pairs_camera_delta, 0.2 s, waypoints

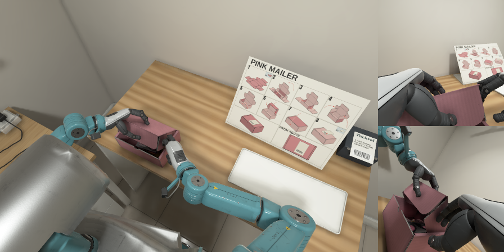R -81 89 861, -34 2 94, -19 -98 -5, 32, tips 15 23 124, 21 70 126, 4 70 125. L -175 11 868, 71 51 49, -44 86 -25, 47, tips 16 -14 125, 21 -74 125, 4 -78 125. Base. Camera 873, -6 -55 -83

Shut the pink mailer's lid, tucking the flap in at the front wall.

R: position x=+19 y=+10 z=-5 rotation rx=-0.1 ry=+0.0 rz=+0.0 grip=-2 thumb thumb_x=+0 thumb_y=+2 thumb_z=+0 index index_x=+0 index_y=-2 index_z=+0 middle middle_x=+0 middle_y=-2 middle_z=+0 | L: position x=-3 y=+14 z=+7 rotation rx=+6.1 ry=+2.8 rz=-2.3 grip=-15 thumb thumb_x=+0 thumb_y=-3 thumb_z=+0 index index_x=+0 index_y=+0 index_z=+0 middle middle_x=-1 middle_y=+2 middle_z=+0 | base forward=+0 left=+0 turn_left=+0.0
